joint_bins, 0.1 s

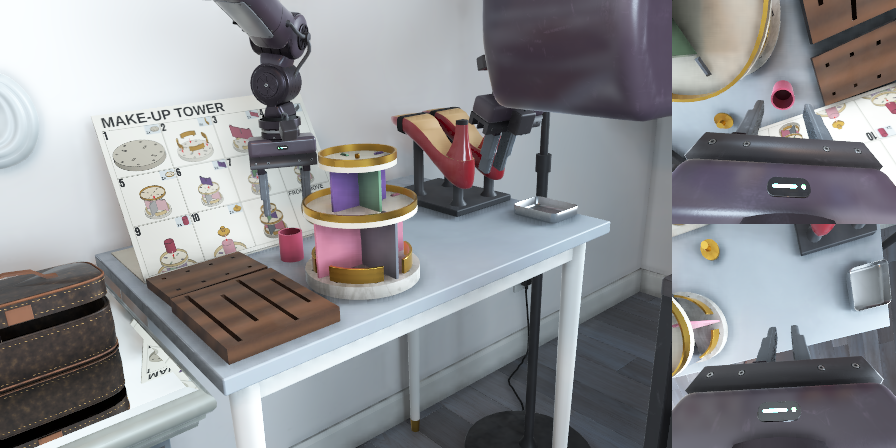R joints 107 41 -122 134 -68 -24 3, 388 -157 151, 34 -3 -94, -8 -100 0, 20. L joints 92 22 -113 71 -69 9 118, 566 149 97, 0 0 -100, 37 93 0, 56. Torso joints 737. Base. Camera -330 567 389, 82 -47 -32, -51 -86 -6

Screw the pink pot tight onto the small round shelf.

128 128 128 128 128 128 128 46 126 128 128 127 130 127 128 131 128 128 128 128
